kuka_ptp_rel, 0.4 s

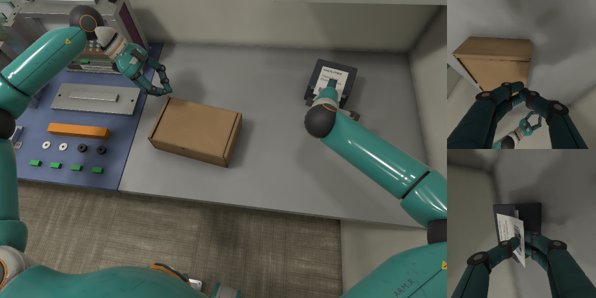R joints 104 74 -80 102 -141 60 81, 708 -288 860, 77 -14 -62, -61 10 -78, 0, tips 0 -11 144, 12 3 146, -12 4 145. L joints 106 65 -61 74 -60 81 29, 610 153 920, -4 -57 -82, 100 -8 1, 0, tips 0 4 145, 12 -4 146, -12 -4 146. Torso joints 354. Base. Camera 207 -162 1505, 39 17 -90, 24 -97 -8

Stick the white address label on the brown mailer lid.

R: PTP_REL {A1 2.16, A2 1.38, A3 1.53, A4 1.32, A5 3.27, A6 2.10, A7 -2.42}
L: PTP_REL {A1 0.00, A2 -0.08, A3 -0.02, A4 -0.13, A5 -0.01, A6 0.03, A7 -0.06}
L: SET_thumb({thumb_x 0.0, thumb_y -0.2, thumb_z 1.1})
L: SET_middle({middle_x 0.0, middle_y -0.6, middle_z 1.0})
